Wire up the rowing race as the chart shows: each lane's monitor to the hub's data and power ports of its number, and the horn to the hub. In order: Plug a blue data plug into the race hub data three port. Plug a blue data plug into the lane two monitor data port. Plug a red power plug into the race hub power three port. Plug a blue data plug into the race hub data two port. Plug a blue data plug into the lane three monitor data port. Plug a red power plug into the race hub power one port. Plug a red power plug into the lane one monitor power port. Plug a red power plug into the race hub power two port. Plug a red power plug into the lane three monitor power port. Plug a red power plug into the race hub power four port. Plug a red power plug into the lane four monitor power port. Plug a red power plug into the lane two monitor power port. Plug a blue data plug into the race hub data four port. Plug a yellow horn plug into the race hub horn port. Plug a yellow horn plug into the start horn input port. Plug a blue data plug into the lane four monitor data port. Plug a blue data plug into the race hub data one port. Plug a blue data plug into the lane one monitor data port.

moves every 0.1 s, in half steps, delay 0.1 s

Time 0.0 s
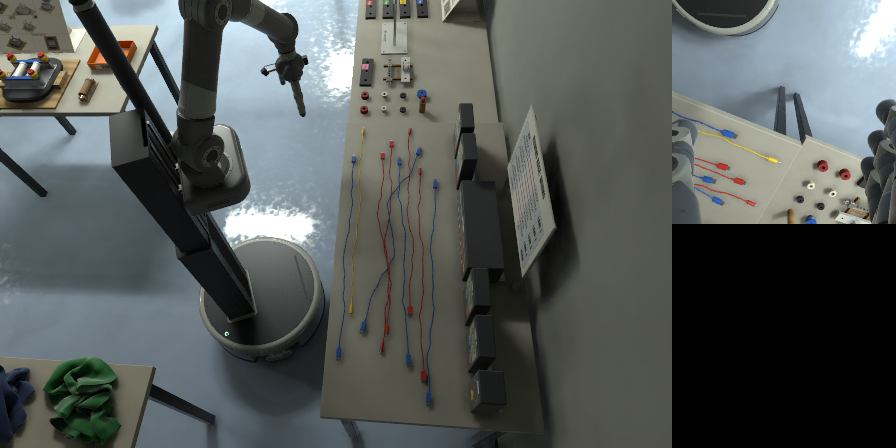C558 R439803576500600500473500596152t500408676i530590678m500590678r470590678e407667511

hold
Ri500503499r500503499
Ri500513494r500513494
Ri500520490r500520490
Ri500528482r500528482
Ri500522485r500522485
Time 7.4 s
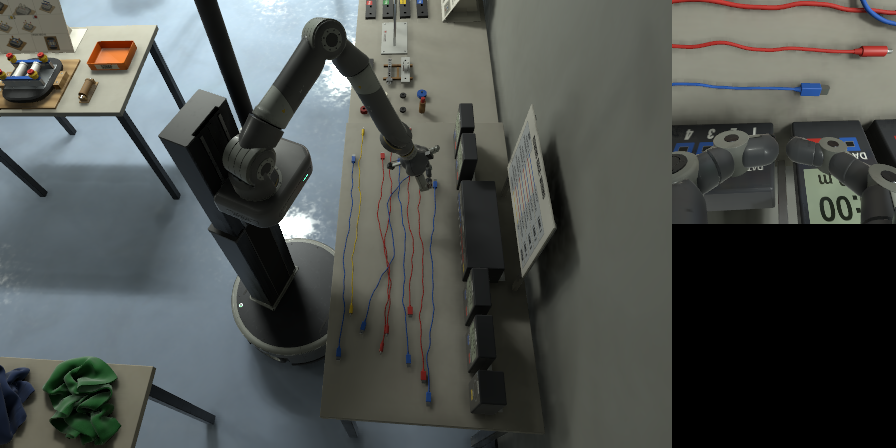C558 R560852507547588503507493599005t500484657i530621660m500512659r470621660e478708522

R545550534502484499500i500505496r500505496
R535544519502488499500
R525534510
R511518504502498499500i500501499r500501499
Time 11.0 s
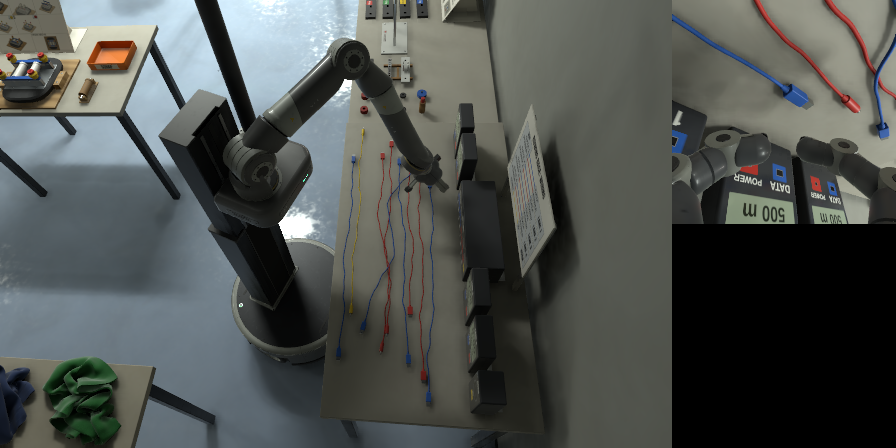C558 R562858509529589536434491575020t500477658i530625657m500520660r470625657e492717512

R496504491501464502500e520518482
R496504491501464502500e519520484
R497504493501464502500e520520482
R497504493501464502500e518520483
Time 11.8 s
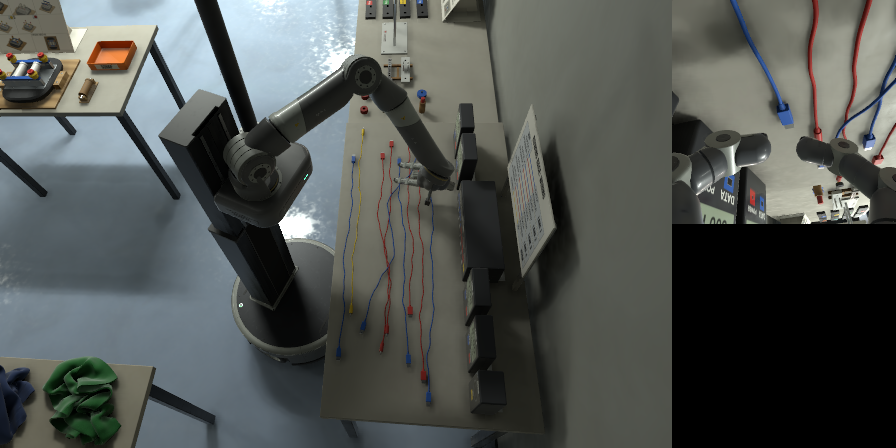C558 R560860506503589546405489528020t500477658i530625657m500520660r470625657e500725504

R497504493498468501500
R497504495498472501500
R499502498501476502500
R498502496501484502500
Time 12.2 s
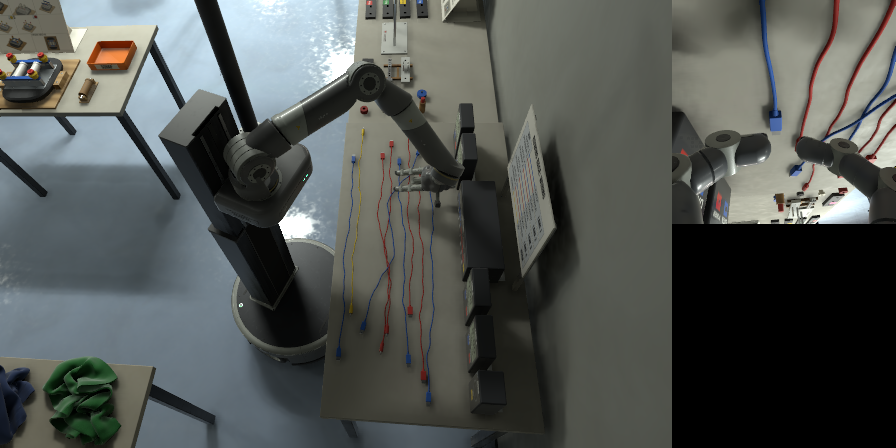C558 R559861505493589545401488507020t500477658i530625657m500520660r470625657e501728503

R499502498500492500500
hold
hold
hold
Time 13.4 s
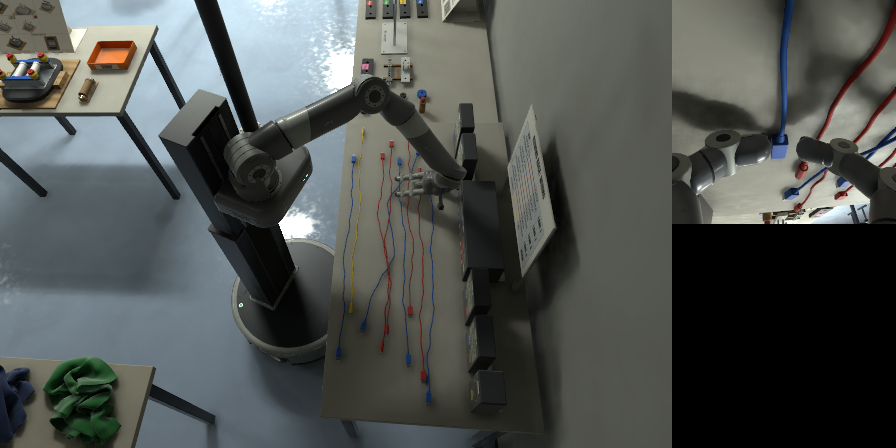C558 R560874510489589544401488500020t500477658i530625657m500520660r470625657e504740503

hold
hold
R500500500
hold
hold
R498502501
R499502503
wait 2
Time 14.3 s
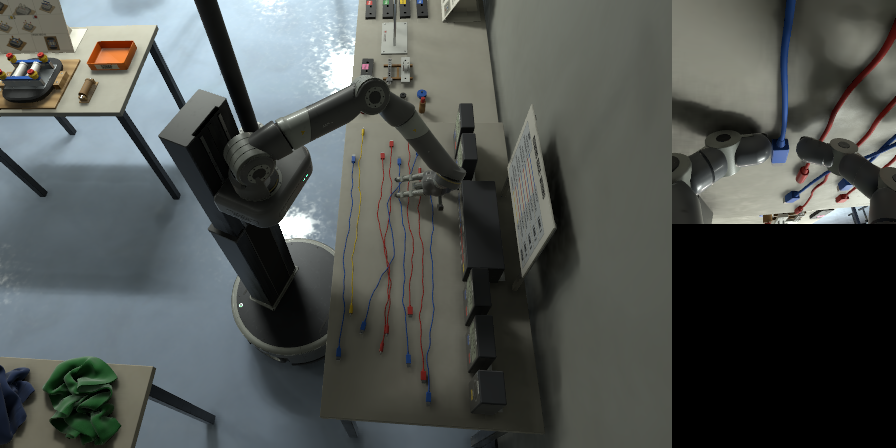C558 R560874510489589544401488500020t500477658i530625657m500520660r470625657e504741503

hold
Rt500505500m500495500
hold
Rt500505500
Rt500504500m500495500
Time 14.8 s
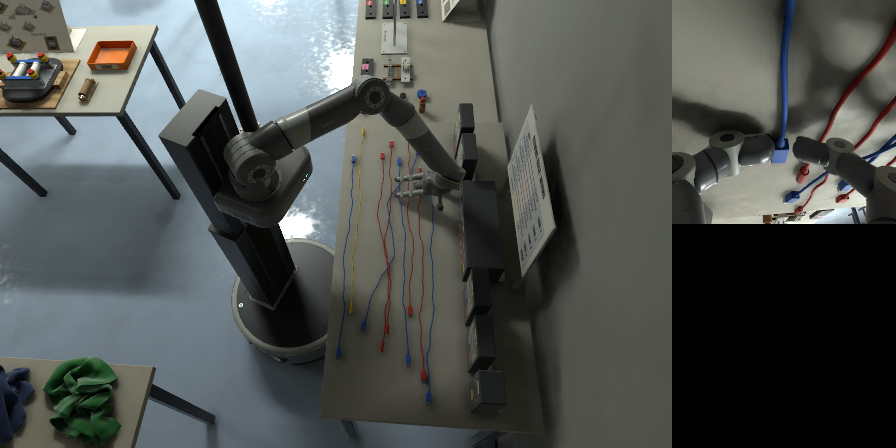C558 R560874510489589544401488500012t500481657i530625657m500516660r470625657e504741503

Rm500495500
Rt500503500m500495500
Rt500501499i500499501m500496498r500499501
Rt500508495i500495504m500485491r500495504
Rt500514490i500493506m500476483r500493506
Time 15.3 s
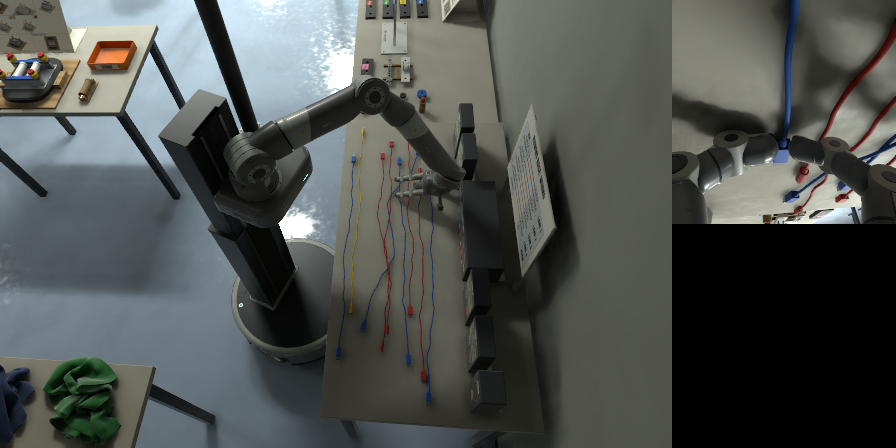C558 R560874510489589544401488500008t500483658i530625657m500514661r470625657e504741503

Rt500514491i500493506m500477484r500493506
R500496500t500516490i500492506m500475483r500492506
R500490500i500492506m500474483r500492506
R500478500t500517490i500492506r500492506
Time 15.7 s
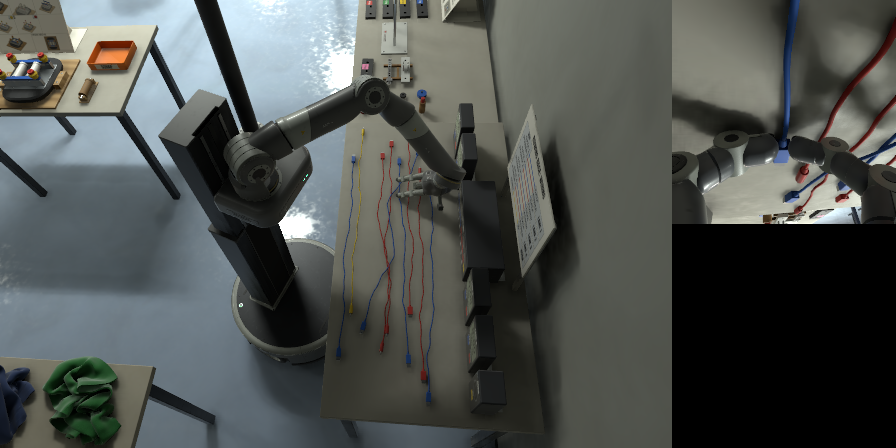C558 R560874510489589544401488500007t500483658i530616664m500513660r470615665e504740503

R500464500t500517489i500492505m500473482r500492505e490476511
R500452500t500518489i500492505r500492505e488468512
R498450501t500518488i500492505m500472481r500493504e489462505
R500460500i500492505r500493504
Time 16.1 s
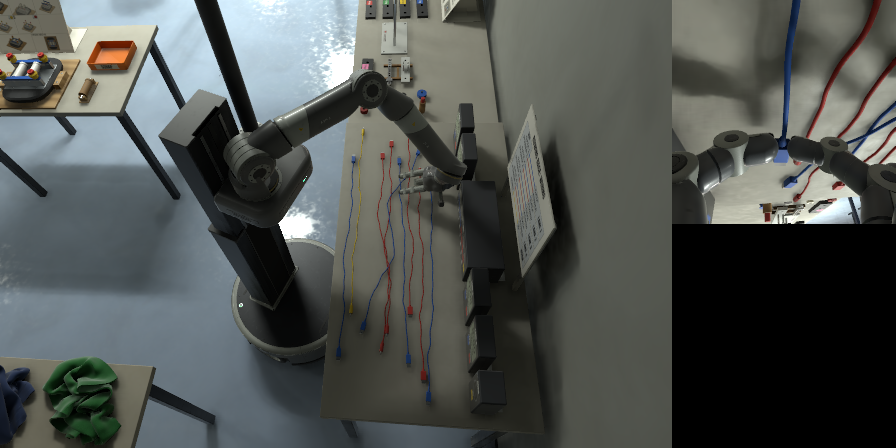C558 R560865510489589544401488500007t500483659i530606671m500513660r470606671e502733505

R500482500t500519487m500472480r500494503
R500496500
Ri500499500r500496502
Rr500496502
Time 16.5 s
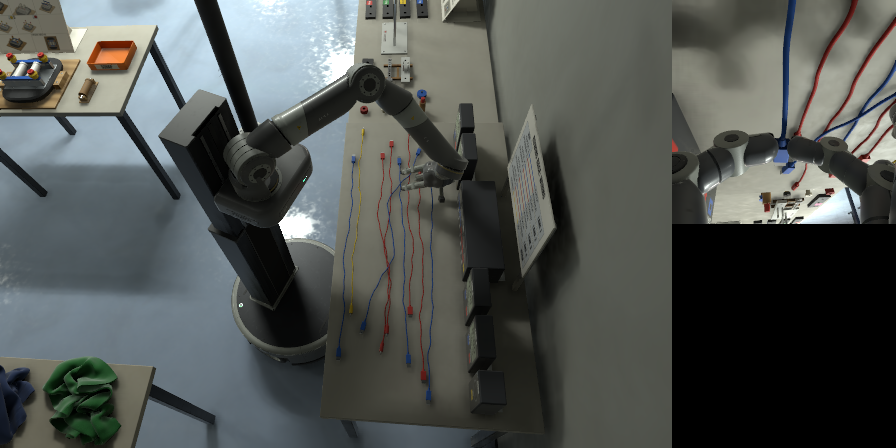C558 R560861510489589544401488500007t500483659i530600675m500513660r470599674e501731505

Ri500513492r500516490
Ri500516490r500516490
Ri500516489r500516490
Ri500515489r500515488
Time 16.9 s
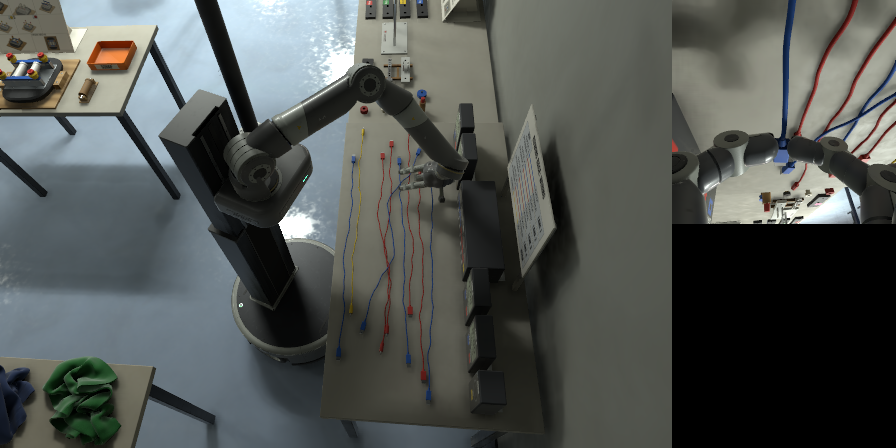C558 R560861510489589544401488500007t500483659i530613666m500513660r470612666e501731504

Ri500513489r500513490
Rr500510492
Rr500505496
hold
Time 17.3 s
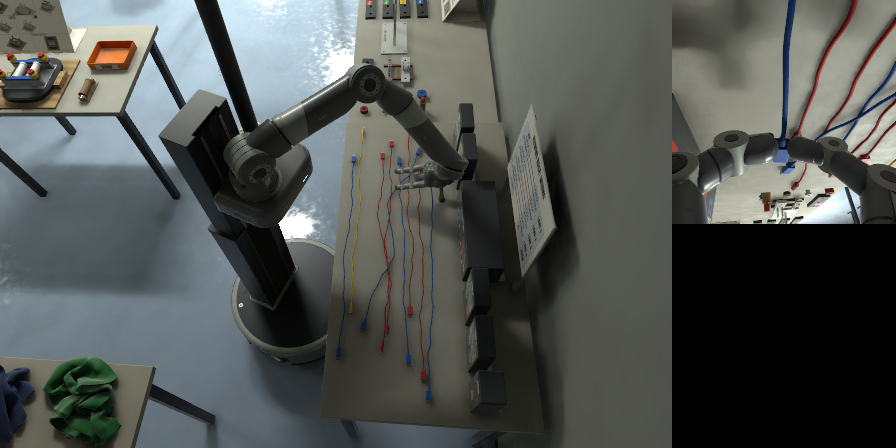C558 R560861510489589544401488500007t500483659i530625656m500513660r470625656e501731504

hold
hold
R498494496500508500500
R497486493499520498500
R496480486499528498500
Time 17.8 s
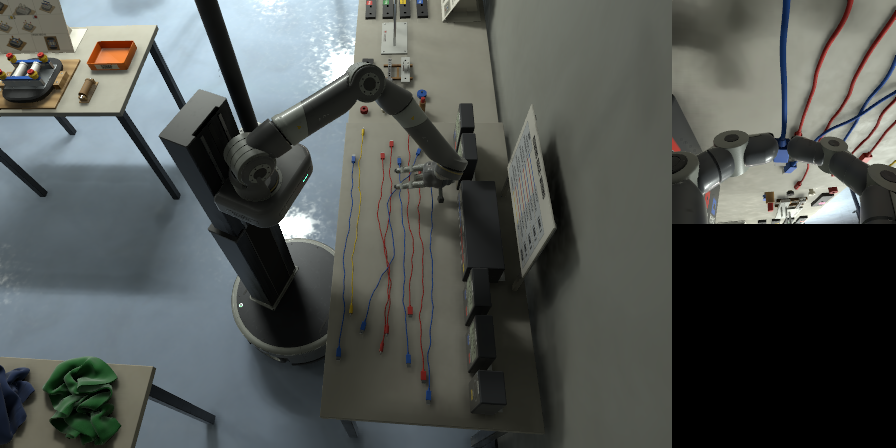C558 R560860510493589545401488507007t500483659i530626655m500513660r470626656e500728505

R495480480499534498500
R496484478498536496500
R494488474498536496500
R494492474499536498500
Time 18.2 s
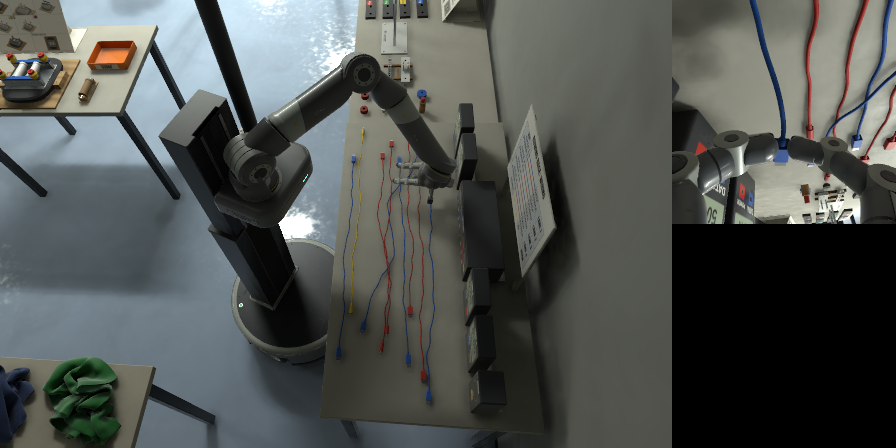C558 R559857505507589544406491534007t500483659i530626655m500513660r470626656e497720505

R494494474499536498500
R493496472499534498500
R493496472498534496500e486482509
R493496472496536497500e485484511
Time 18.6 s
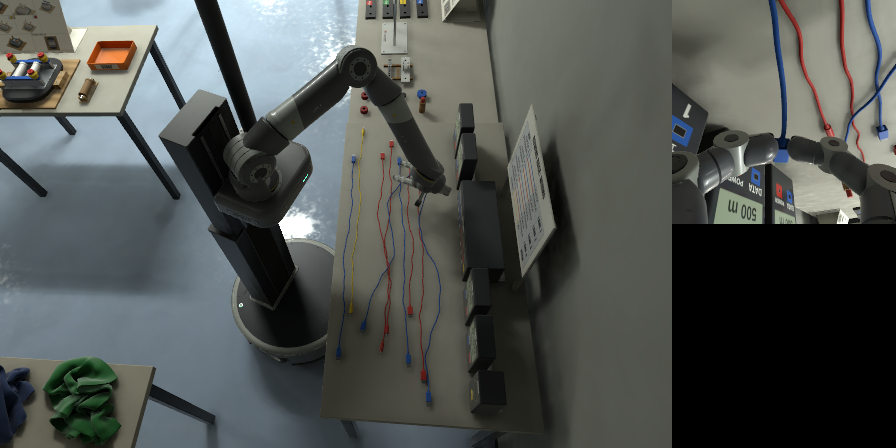C558 R558856498520589540419492558007t500483659i530626655m500513660r470626656e495716506

R493496472497536499500e486484509
R494498474499536498500
R493502472496536497500
R493500472496536497500
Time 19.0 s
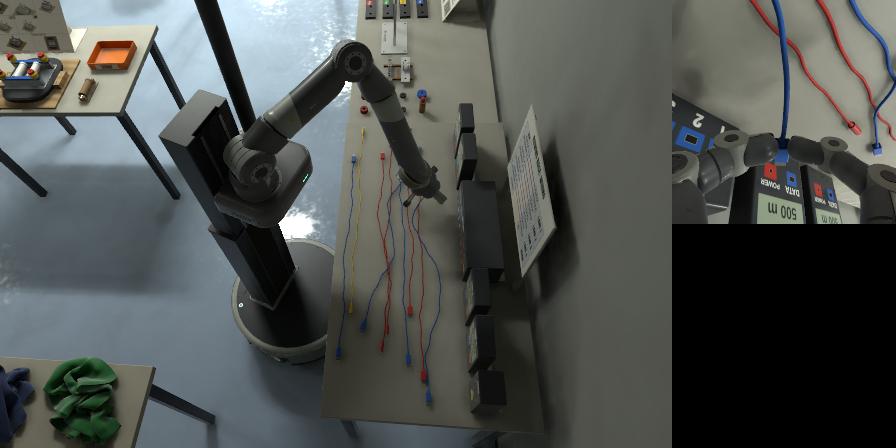C558 R557855493530590532436494577007t500483659i530626655m500513660r470626656e493713507

R494500474497536499500
R494502474497536499500
R494502474497536499500e487498519
R494500474497536499500
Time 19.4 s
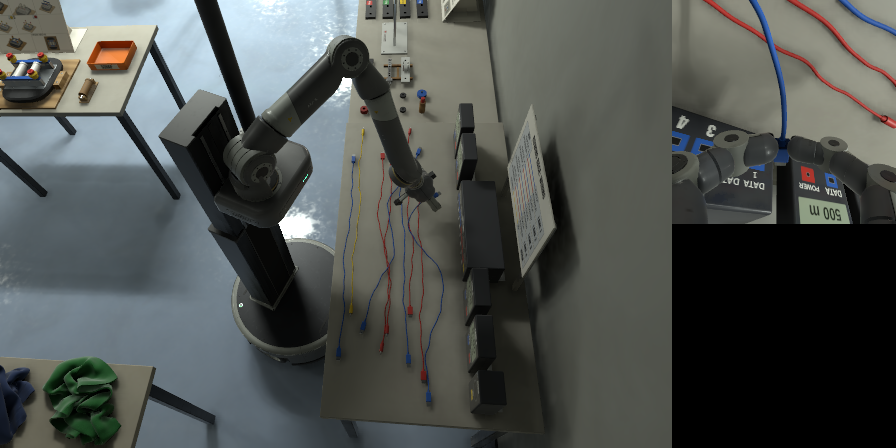C558 R556856487539590521460496592007t500483659i530626655m500513660r470626656e490711509

R497500475496536497500
R496504473496536500500
R498506472496534500500
R504512476497532499500
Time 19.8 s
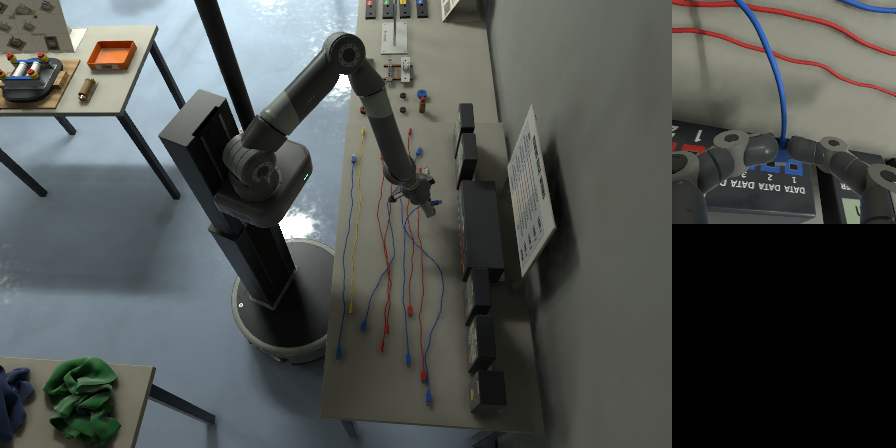C558 R555856479544590505491499600007t500483659i530626655m500513660r470626656e488710513

R512520479497528499500
R521528483497520499500
R524530489498512501500
R515520495498506501500
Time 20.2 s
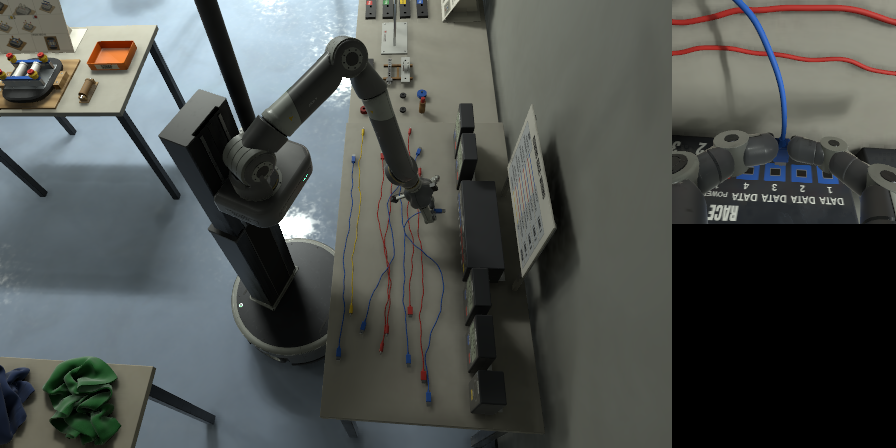C558 R559861476544590498506500600007t500483659i530626655m500513660r470626656e490714513

R505506497
hold
hold
hold
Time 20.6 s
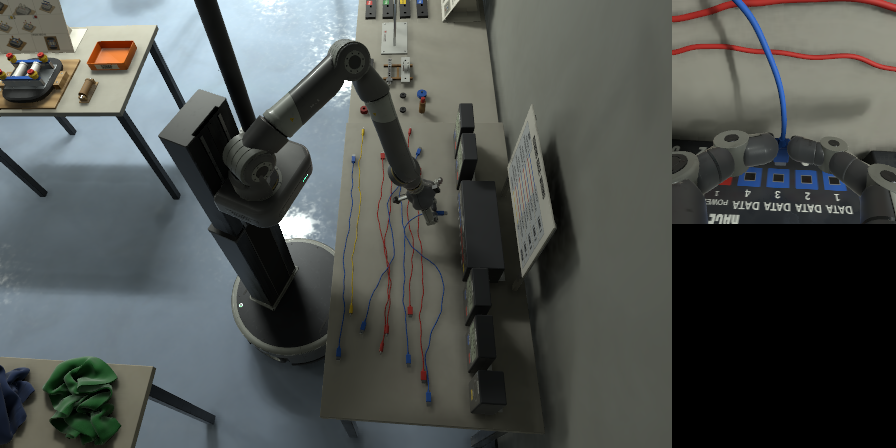C558 R560863475544590496508500600007t500483659i530626655m500513660r470626656e491717512

hold
hold
hold
R516500497502500499500
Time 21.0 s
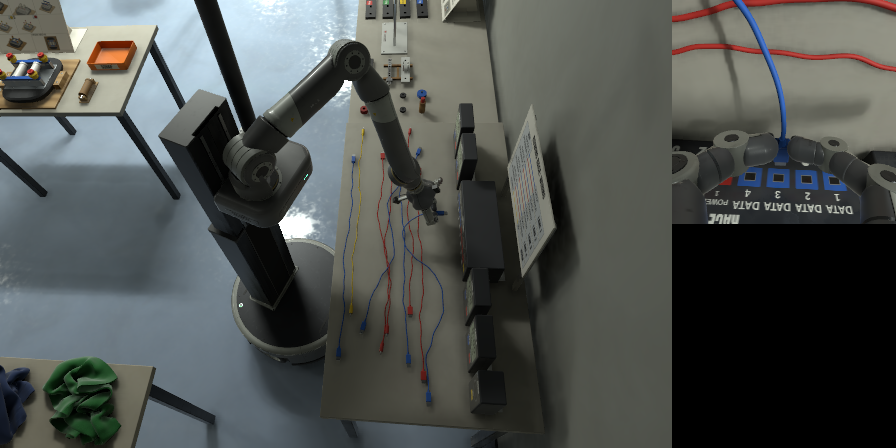C558 R560863475544590496508500600007t500483659i530626655m500513660r470626656e491717513

R533500495
R540500496e517504479
R536498496
R528498498
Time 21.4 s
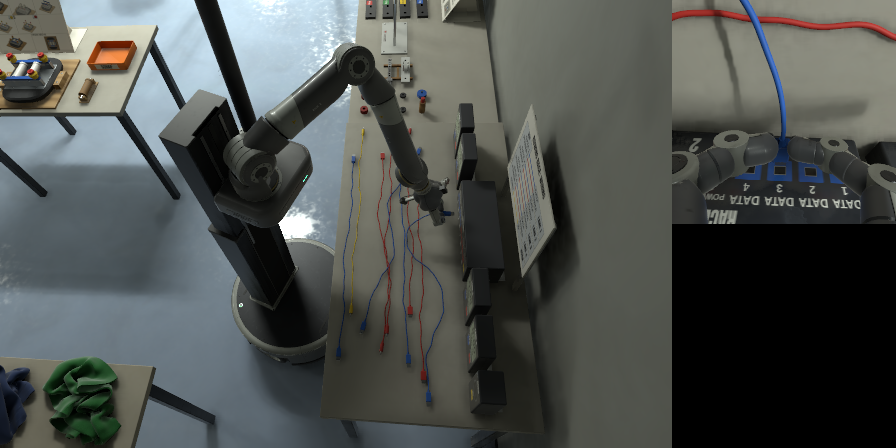C558 R567863475544590497508500600007t500483659i530626655m500513660r470626656e494717509

R522498499
R516498497
R513500499
R513500500
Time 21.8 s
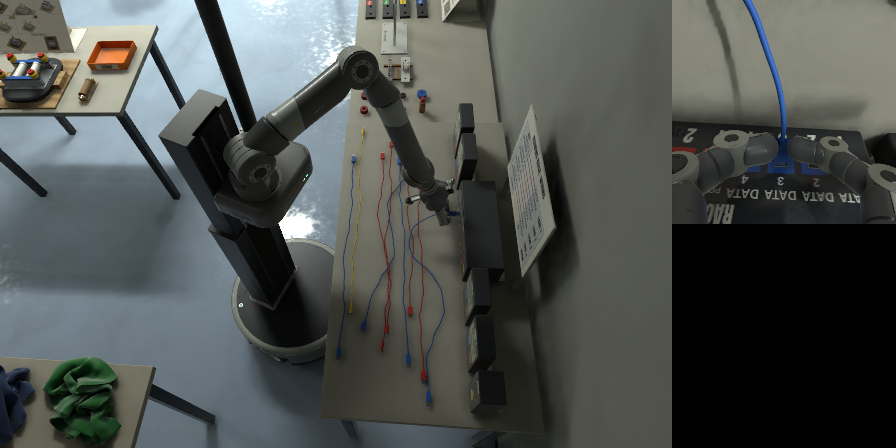C558 R571863474544590497508500600007t500483659i530626655m500513660r470626656e496717505

R513500499
hold
hold
hold
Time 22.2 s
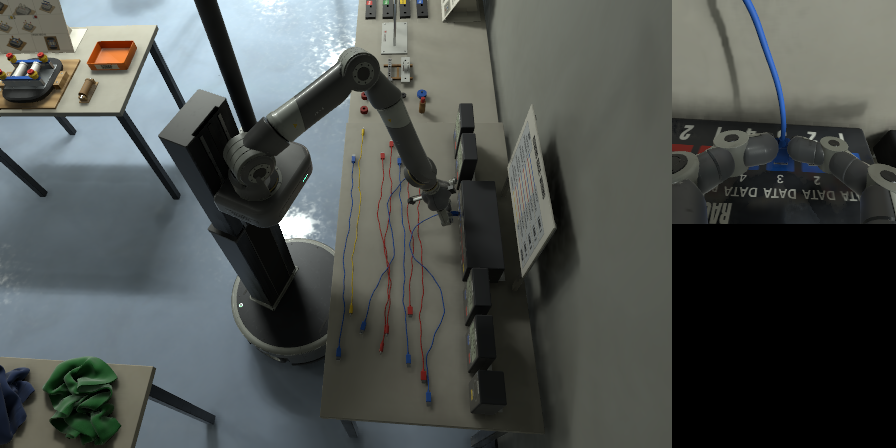C558 R573863474544590497508500600007t500483659i530626655m500513660r470626656e497717503

R508500498
R513500499
R517498499
R519498498
